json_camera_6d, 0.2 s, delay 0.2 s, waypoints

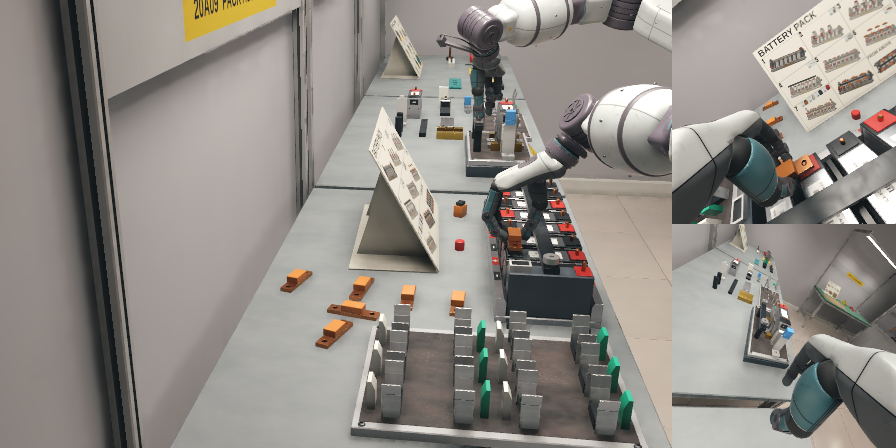R 385 -294 2011, 0 94 35, 54 -29 79, 25, tips 21 26 153, 22 89 154, 8 54 93. L 348 13 1512, 1 94 35, 99 5 -15, 20, tips 22 -38 153, 33 -78 154, 9 -78 154. Base. Camera 660, 0 -94 -35
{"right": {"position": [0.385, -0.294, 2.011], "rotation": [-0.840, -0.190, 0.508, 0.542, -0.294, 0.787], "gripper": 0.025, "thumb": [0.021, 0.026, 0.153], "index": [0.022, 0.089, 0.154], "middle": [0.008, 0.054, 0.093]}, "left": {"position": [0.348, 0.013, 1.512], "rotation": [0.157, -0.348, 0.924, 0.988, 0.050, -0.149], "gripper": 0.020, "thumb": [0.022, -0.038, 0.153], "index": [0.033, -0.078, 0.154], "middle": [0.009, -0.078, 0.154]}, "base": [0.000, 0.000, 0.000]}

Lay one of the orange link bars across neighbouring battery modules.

{"right": {"position": [0.386, -0.293, 2.010], "rotation": [-0.841, -0.188, 0.507, 0.541, -0.291, 0.789], "gripper": 0.026, "thumb": [0.022, 0.025, 0.153], "index": [0.022, 0.089, 0.154], "middle": [0.008, 0.054, 0.092]}, "left": {"position": [0.348, 0.022, 1.515], "rotation": [0.144, -0.345, 0.928, 0.990, 0.044, -0.137], "gripper": 0.006, "thumb": [0.023, -0.053, 0.149], "index": [0.032, -0.071, 0.152], "middle": [0.008, -0.070, 0.151]}, "base": [0.000, 0.000, 0.000]}
